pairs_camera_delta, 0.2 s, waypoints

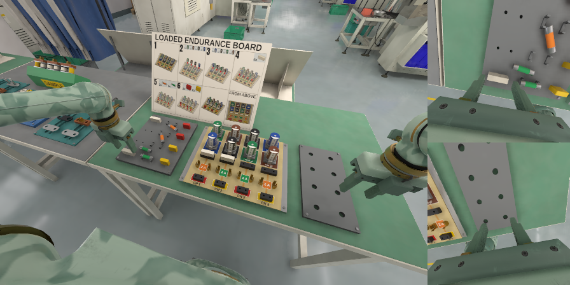R 374 124 409, 0 65 76, 95 23 -20, 49. L -323 16 576, 0 65 76, 95 23 -19, 58. Base. Head 17 50. Camera 496, 0 -65 -76

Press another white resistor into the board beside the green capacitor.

R: position x=+0 y=+0 z=+0 | L: position x=-1 y=+6 z=+7 rotation rx=+0.1 ry=-0.1 rz=+0.0 | base forward=+0 left=+0 turn_left=+0.0
